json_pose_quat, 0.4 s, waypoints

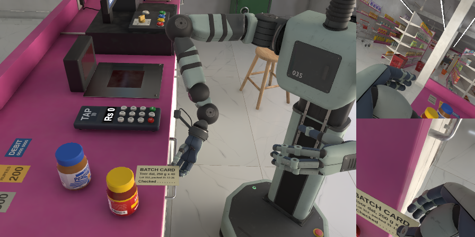R 552 -150 0, 97 25 1, 1 -1 -100, 22, tips 13 22 105, 18 57 105, 3 57 105, -11 57 103. L 555 165 323, 6 -98 -16, -99 -5 -9, 81, tips 13 10 103, 18 -89 104, 3 -89 105, -11 -90 102. Camera 1002 333 707, -54 -57 -62, -73 69 1
{"right": {"position": [0.552, -0.150, 0.000], "rotation": [0.559, -0.559, 0.430, -0.436], "gripper": 0.022, "thumb": [0.013, 0.022, 0.105], "index": [0.018, 0.057, 0.105], "middle": [0.003, 0.057, 0.105], "ring": [-0.011, 0.057, 0.103]}, "left": {"position": [0.555, 0.165, 0.323], "rotation": [0.420, 0.532, -0.547, 0.491], "gripper": 0.081, "thumb": [0.013, 0.010, 0.103], "index": [0.018, -0.089, 0.104], "middle": [0.003, -0.089, 0.105], "ring": [-0.011, -0.090, 0.102]}}

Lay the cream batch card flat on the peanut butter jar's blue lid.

{"right": {"position": [0.557, -0.149, -0.001], "thumb": [0.013, 0.023, 0.105], "ring": [-0.011, 0.055, 0.103]}, "left": {"position": [0.554, 0.165, 0.323], "rotation": [0.420, 0.532, -0.548, 0.491]}}
